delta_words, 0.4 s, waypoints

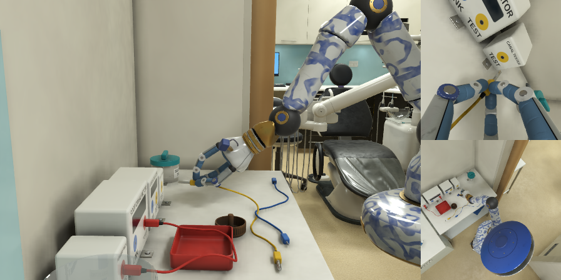R -28 302 989, -80 59 9, -20 -41 89, 6, tips 0 -13 146, 4 2 145, -12 7 146. Base. Camera 1269, 0 20 98, 100 0 0

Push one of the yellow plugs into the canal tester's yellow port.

R left 18 down 10 near 3 ccw 3 tipleft 1 close 6t499506497i500499500m506492496 B500500500
